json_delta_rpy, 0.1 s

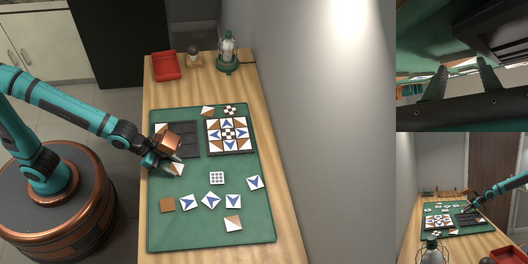R 717 -171 886, 76 -21 -62, 26 97 0, 49. Camera 843 -811 1935, -3 61 -80, 100 1 -3

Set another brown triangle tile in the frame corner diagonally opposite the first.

{"arm": {"position": {"x": 0.0, "y": -0.1, "z": 3.5}, "grip": 0.39}}
